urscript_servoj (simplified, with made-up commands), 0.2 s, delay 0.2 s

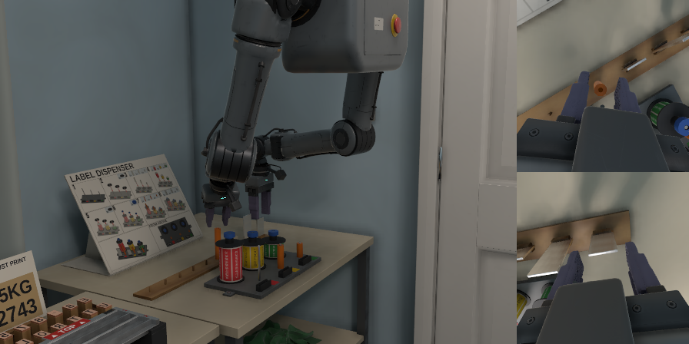R joints 5 4 18 80 -26 -85 7, 440 -358 873, 0 0 -100, 0 -100 0, 58. L joints 16 0 -55 74 -8 -54 25, 444 -130 901, 38 -32 -87, -65 -76 0, 36. Torso joints 632. Base. Camera -547 1247 1347, 52 -84 -18, -85 -52 -2
right: servoj([0.0813, 0.0656, 0.3135, 1.3972, -0.4453, -1.4844, 0.1281])
right: rq_move(98)
left: servoj([0.2819, -0.0033, -0.9582, 1.2905, -0.1414, -0.9486, 0.4312])
left: rq_move(158)
set_torso([0.632])
set_base([0.000, 0.000, 0.0000])

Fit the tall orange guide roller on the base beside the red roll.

right: servoj([0.0857, 0.0794, 0.2944, 1.3575, -0.4335, -1.4496, 0.1324])
left: servoj([0.2838, -0.0082, -0.9675, 1.2600, -0.1304, -0.9233, 0.4286])
set_base([0.000, 0.000, -0.0001])
